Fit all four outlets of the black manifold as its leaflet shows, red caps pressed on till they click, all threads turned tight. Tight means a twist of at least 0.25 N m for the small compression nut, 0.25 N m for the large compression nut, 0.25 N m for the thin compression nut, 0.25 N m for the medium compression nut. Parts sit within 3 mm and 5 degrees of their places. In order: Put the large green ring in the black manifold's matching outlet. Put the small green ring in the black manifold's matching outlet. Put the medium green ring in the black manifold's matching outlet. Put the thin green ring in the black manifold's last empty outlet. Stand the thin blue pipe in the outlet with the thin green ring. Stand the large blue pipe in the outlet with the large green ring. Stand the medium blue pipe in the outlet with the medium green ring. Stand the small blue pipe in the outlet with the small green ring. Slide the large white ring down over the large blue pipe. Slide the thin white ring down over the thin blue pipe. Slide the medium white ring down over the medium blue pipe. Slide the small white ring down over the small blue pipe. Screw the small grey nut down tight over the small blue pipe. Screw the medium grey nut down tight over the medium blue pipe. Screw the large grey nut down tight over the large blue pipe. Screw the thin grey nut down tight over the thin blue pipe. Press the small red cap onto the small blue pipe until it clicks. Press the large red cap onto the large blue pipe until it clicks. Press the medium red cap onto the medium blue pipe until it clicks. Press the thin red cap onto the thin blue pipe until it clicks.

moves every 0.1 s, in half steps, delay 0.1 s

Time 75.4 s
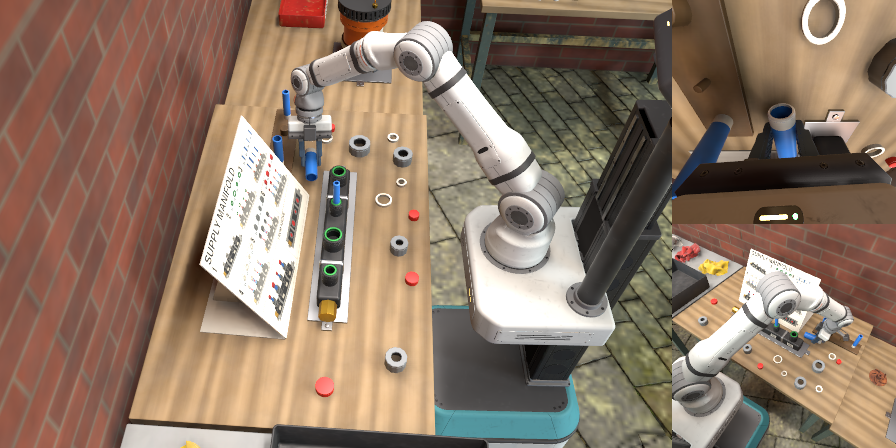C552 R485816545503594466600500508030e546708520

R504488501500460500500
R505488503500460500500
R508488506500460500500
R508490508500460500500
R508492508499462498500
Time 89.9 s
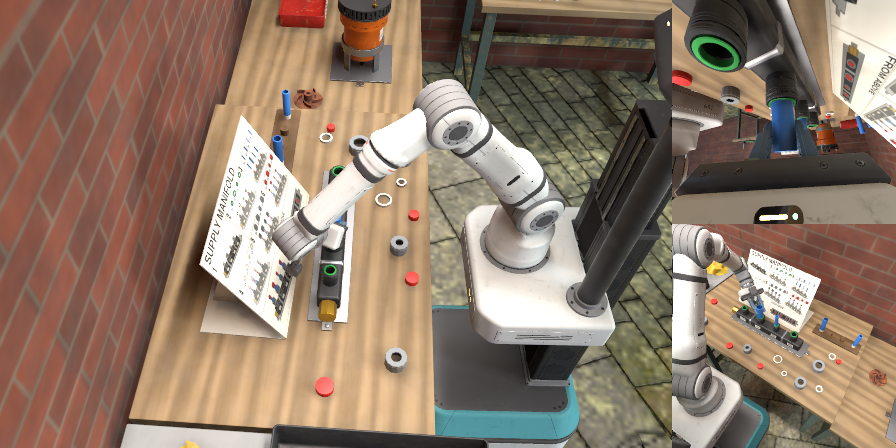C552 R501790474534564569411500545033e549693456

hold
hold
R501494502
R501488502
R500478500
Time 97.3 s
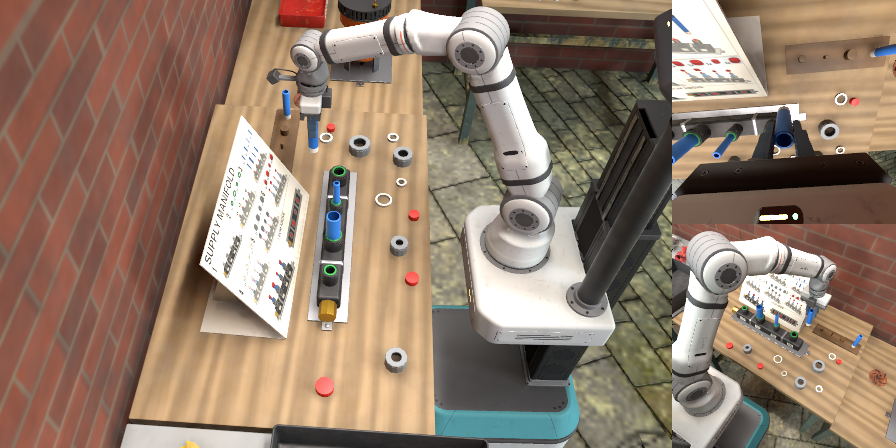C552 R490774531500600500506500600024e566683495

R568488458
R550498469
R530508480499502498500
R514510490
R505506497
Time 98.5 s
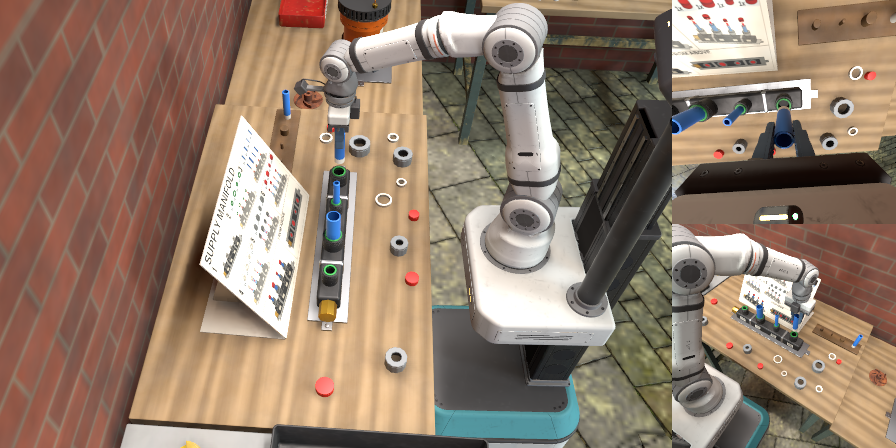C552 R504774522501600500507500600024e580676488

R500534500
R502526499
R500522500
R500526500
R500532500
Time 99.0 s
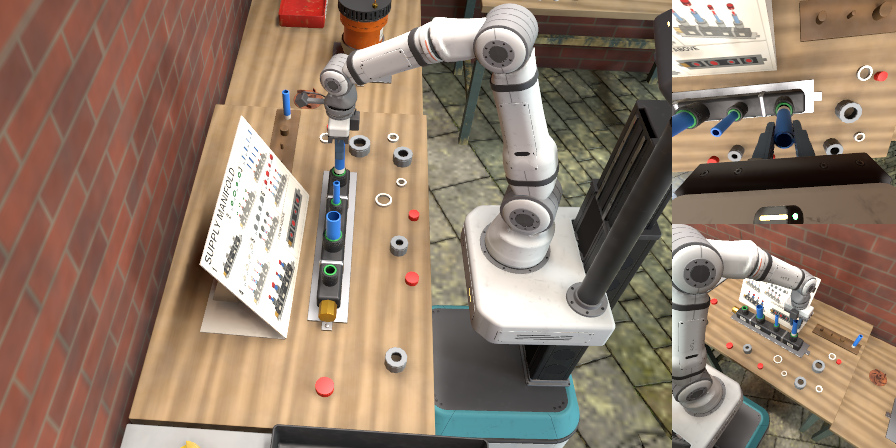C552 R504783522501600500507500600024e576678489

R502534499
R502528499
R500514500
R500504500
hold
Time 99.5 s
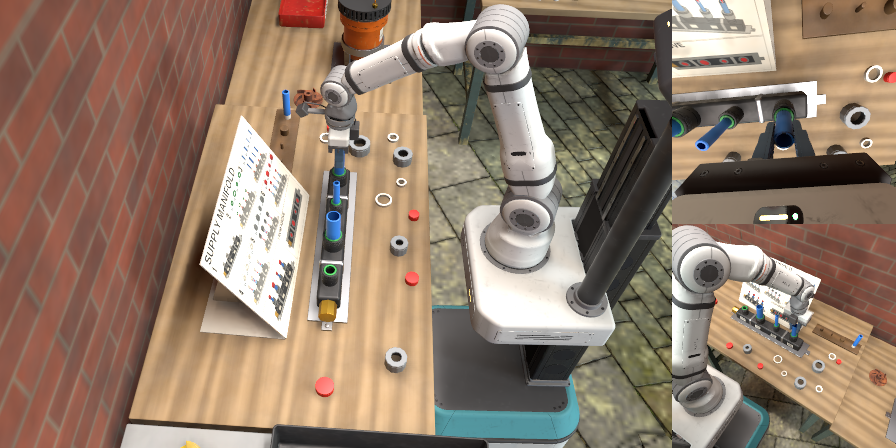C552 R504790522501600500507500600024e573679491

hold
hold
R500500500500500500510
hold
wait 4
R500478500
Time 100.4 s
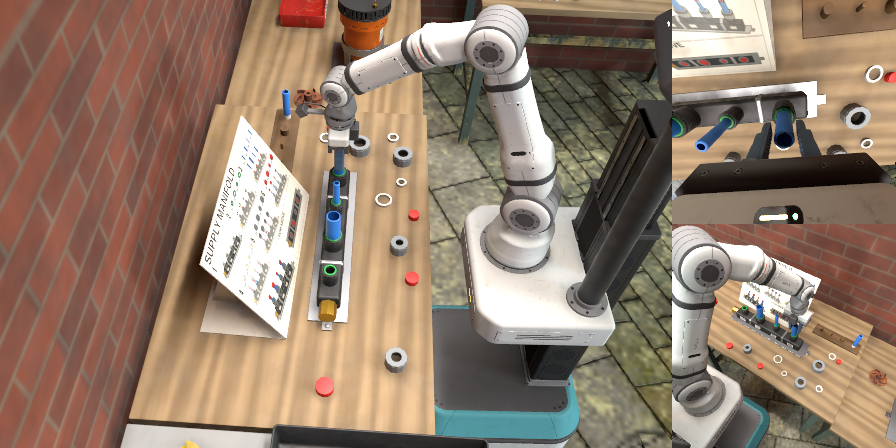C552 R504790522501600500507500600034e573679491

R500440500
R490424519
R474440552
R458472583
R449496598
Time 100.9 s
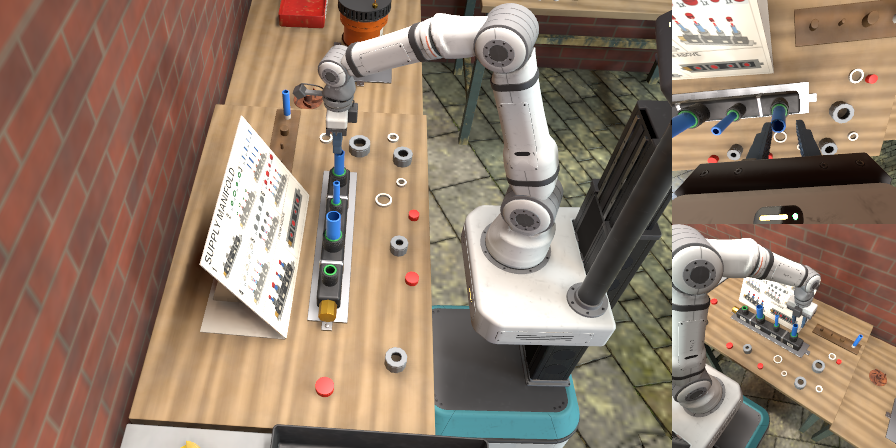C552 R501777527501600500507500600034e576678491

R449508600
R449514600
R447516600501500502500
R447516600
R449514600
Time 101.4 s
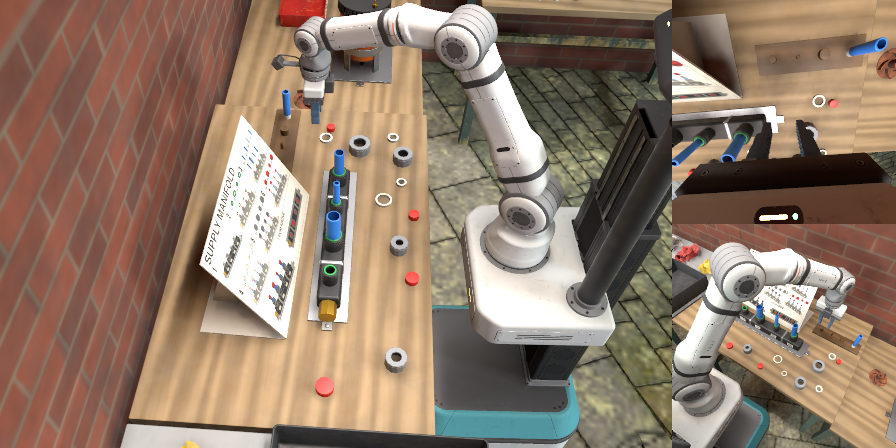C552 R488779553501600499507501600034e561689506

R449514600
R449516600
R447518600
R450520595
R456522584
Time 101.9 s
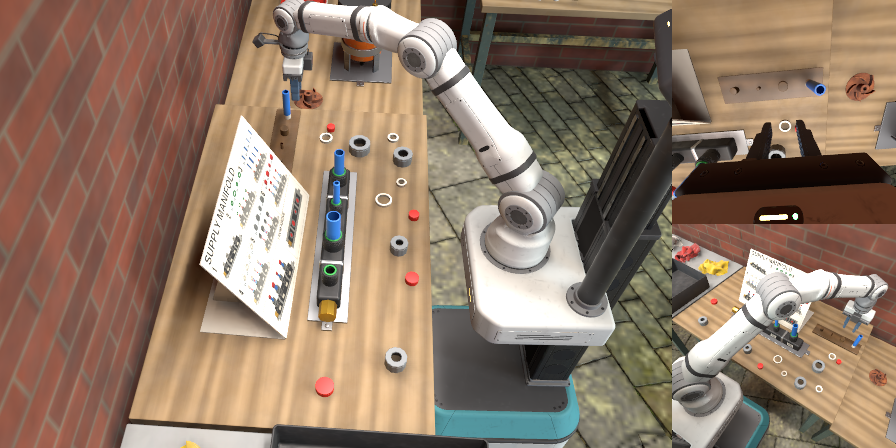C552 R474783579501600499507501600034e546709524

R469524562
R481524538
R490516519
hold
hold
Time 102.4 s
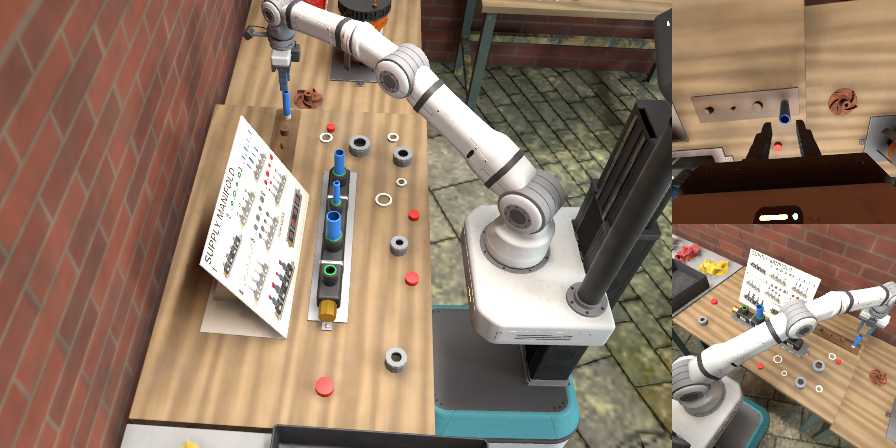C552 R467789593501600499507501600034e538731534

hold
hold
R500500500
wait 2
R500520500
R499540498
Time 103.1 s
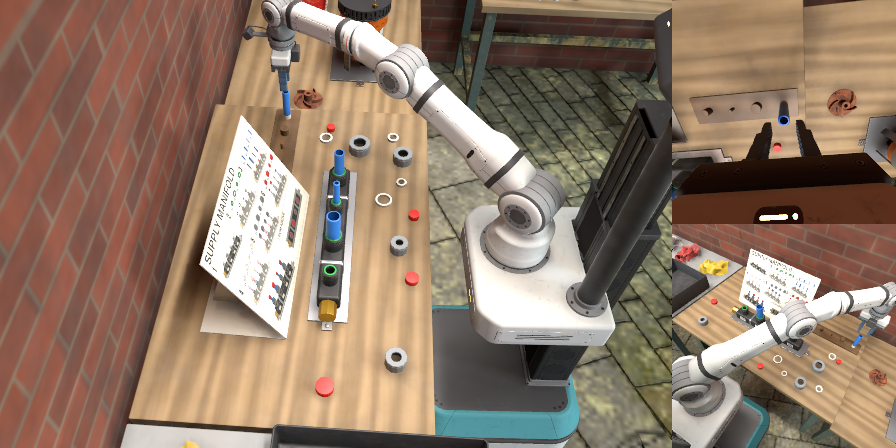C552 R467789593500600500507500600034e538731534

R499552498
R500548500
R502542499
R502534499
R500518500
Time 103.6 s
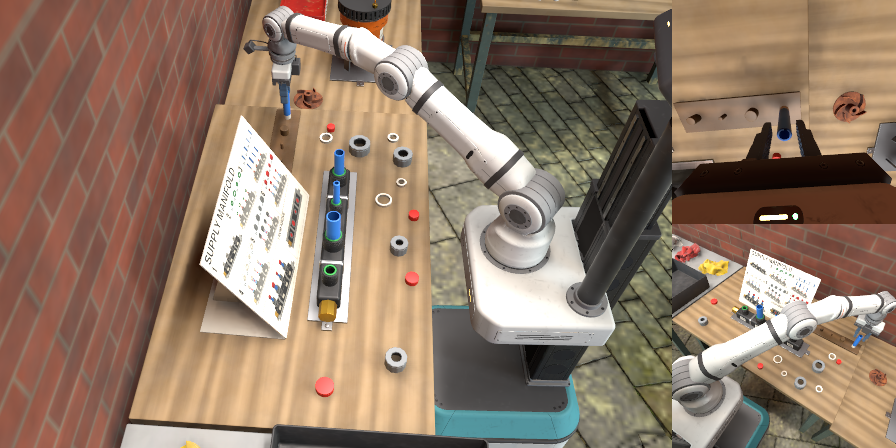C552 R467800593500600500507500600034e538732535

hold
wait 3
R500500500500500500477
hold
hold
hold
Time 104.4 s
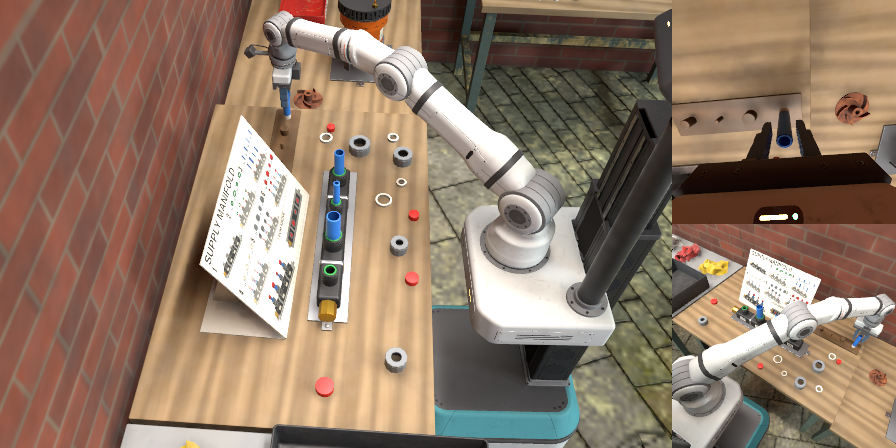C552 R466803593500600500507500600030e537733535

hold
hold
R502488499
R502470499
R500444500
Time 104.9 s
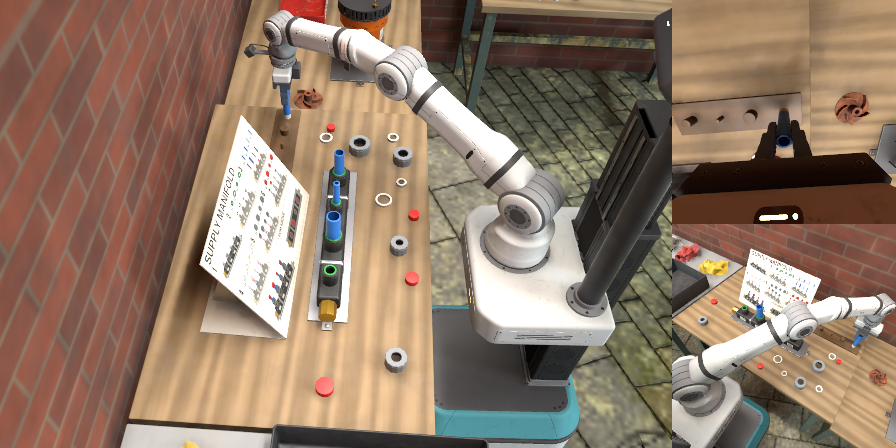C552 R467801593500600500507500600019e538733535

R498420501
R504412483
R512420449
R518436419
R522454401
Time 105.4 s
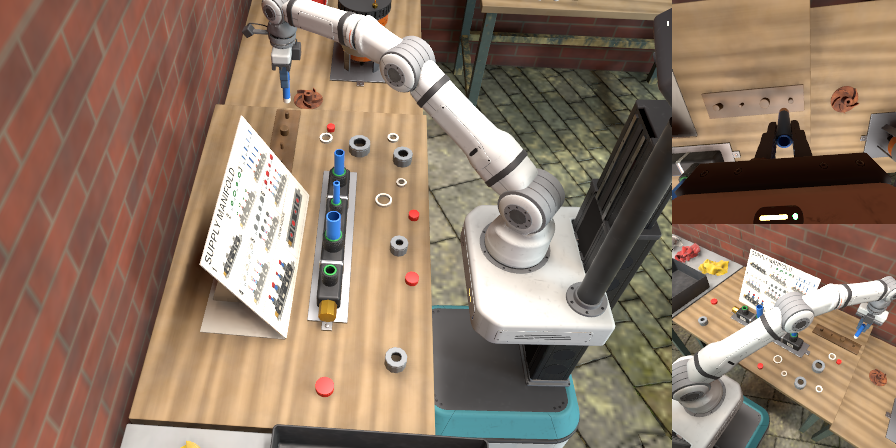C552 R468782587500600500507500600019e540724531

R523468397
R522472393
R524474393
R524476395
R524474395
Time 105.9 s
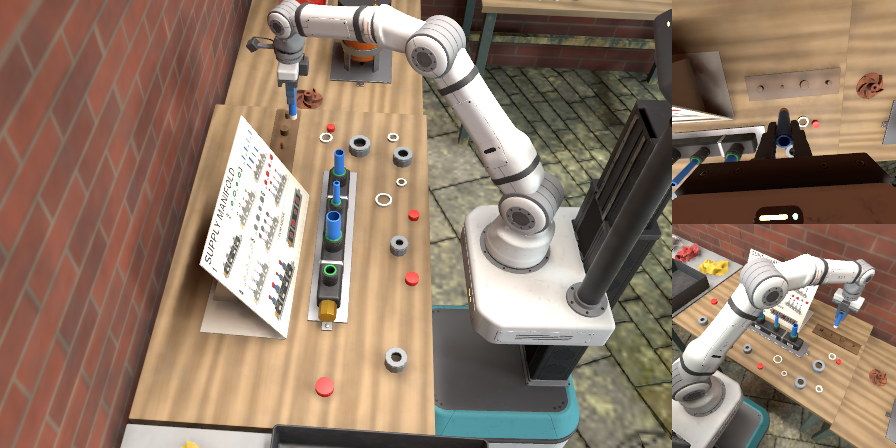C552 R474774559500600500507500600019e550699513

R522474393
R522474393
R522474393
R522474395
R522476395
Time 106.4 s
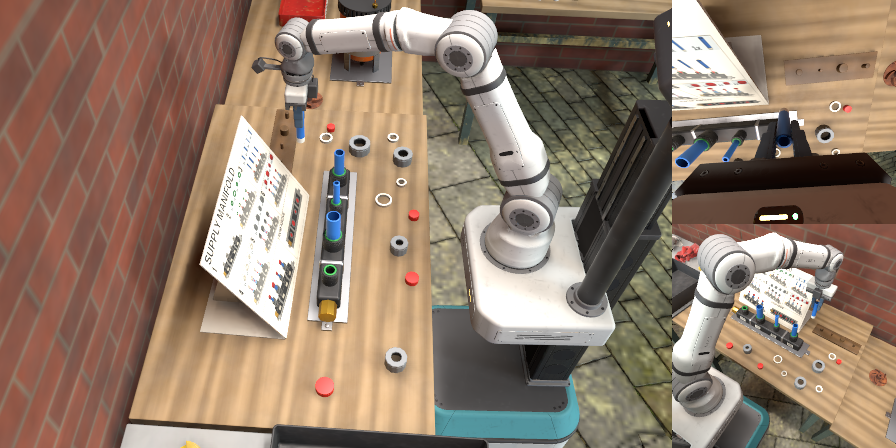C552 R480767531500600500507500600019e561686497

R524476393
R524474393
R522474393
R522474395
R522476395
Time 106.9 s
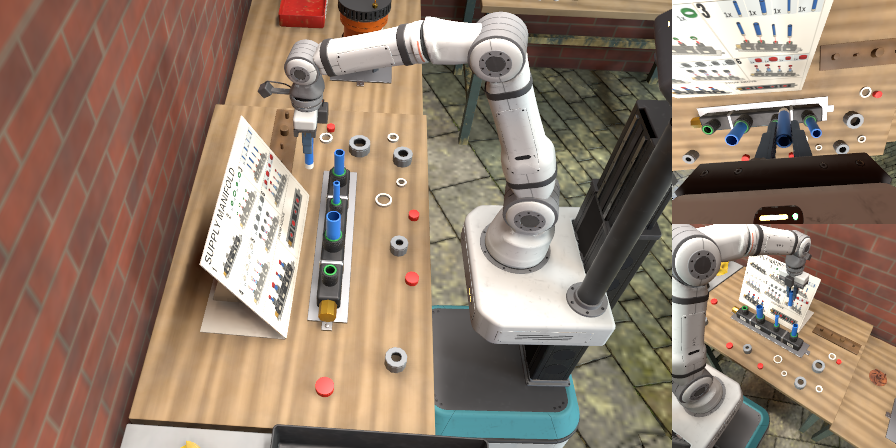C552 R486761503500600500507500600019e573679484

R522476393
R522480393
R522482393
R524490393
R523500391
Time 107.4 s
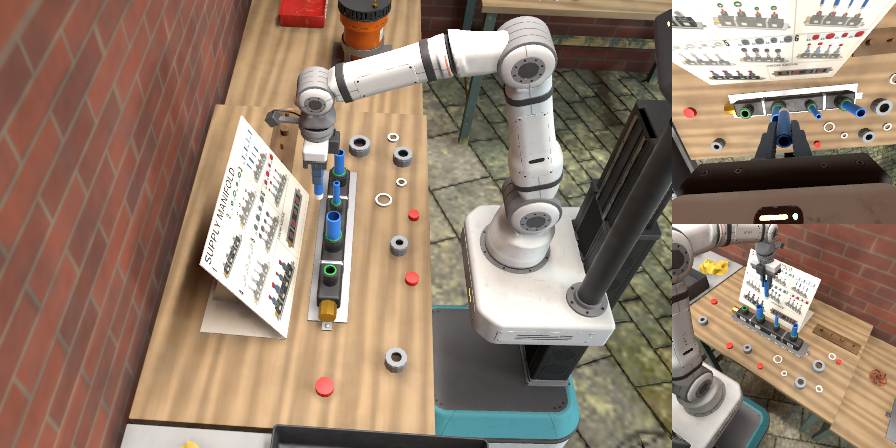C552 R493756474500600500507500600019e582675476

R522516395
R520536402
R516554419
R513568445
R507564471
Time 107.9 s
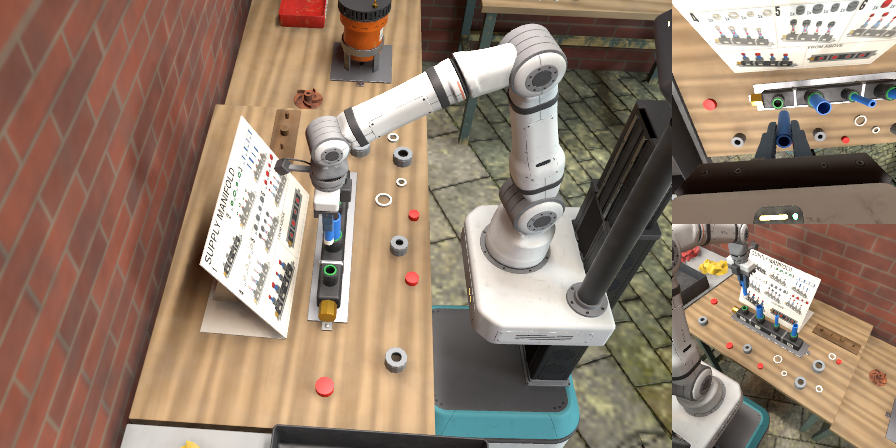C552 R498764450501600500507500600019e583675470

R503548489
R501528496
hold
R500502500501498502500
hold
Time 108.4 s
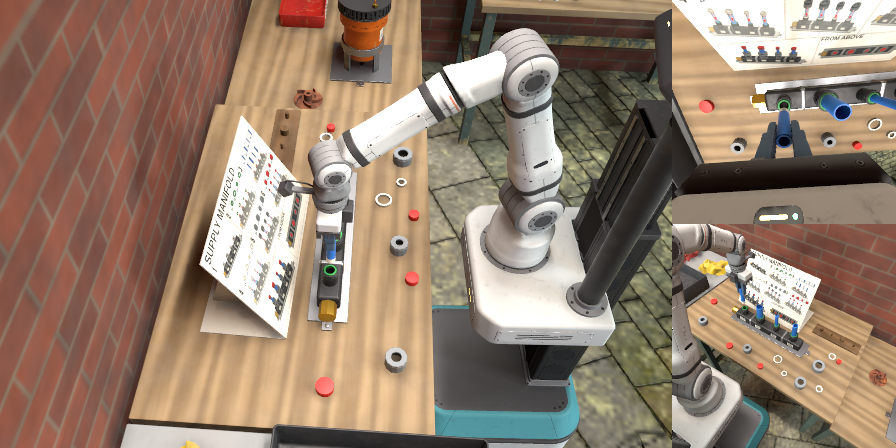C552 R499773447500600500507500600019e580676468

R500498500500500500500
hold
hold
R501500502
hold
hold
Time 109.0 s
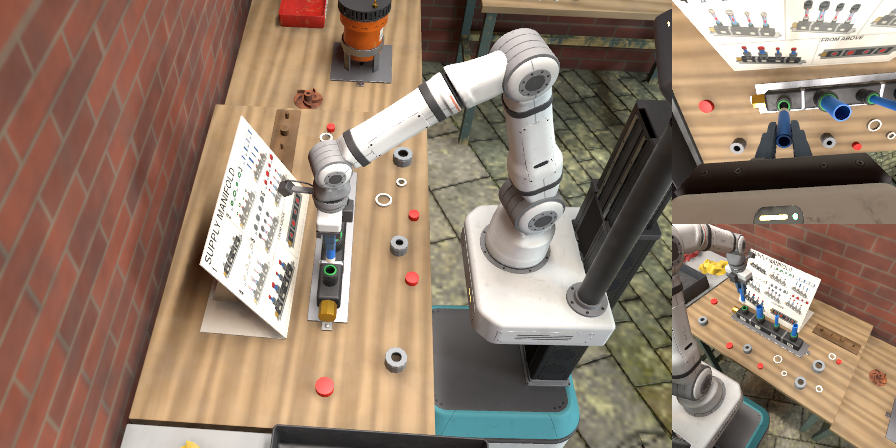C552 R499773447500600500506500600019e580676468

R500516500
R502532499
R502538501
R501534502
R501526502
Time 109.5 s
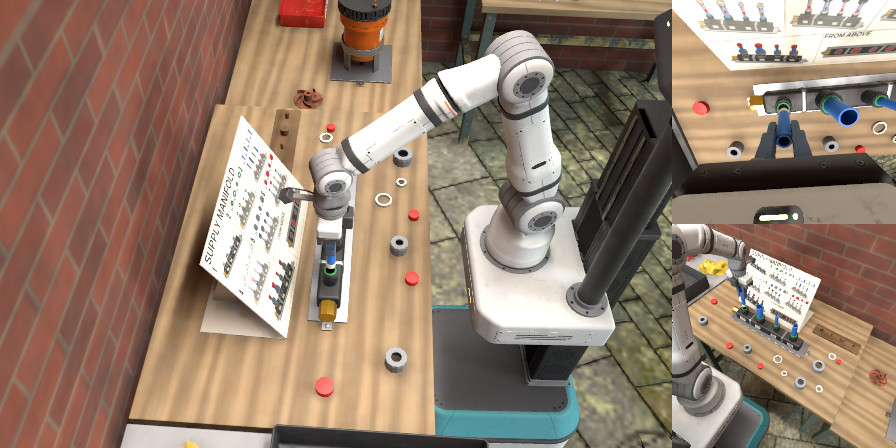C552 R499780447500600500506500600019e578676468

R500522500
R500526500
R502534499
R502534499
R502526501
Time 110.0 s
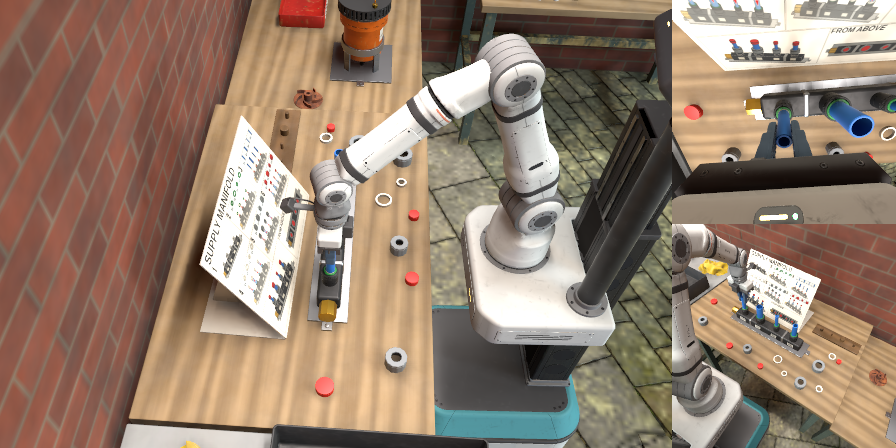C552 R499787447500600500506500600019e575678467

R501516502
hold
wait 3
R502500499500500500536
hold
hold
